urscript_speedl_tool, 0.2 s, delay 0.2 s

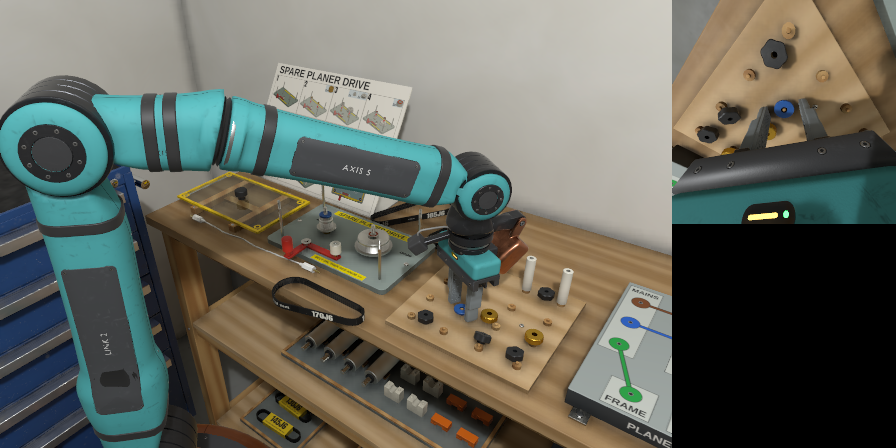R 188 585 697, 0 100 0, -34 0 94, 41. Camera 612, -2 51 86, 100 5 0

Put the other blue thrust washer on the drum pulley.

speedl(in_tool([0.000, 0.001, 0.002, 0.04, -0.04, 0.00]), a=5)
rq_move(253)
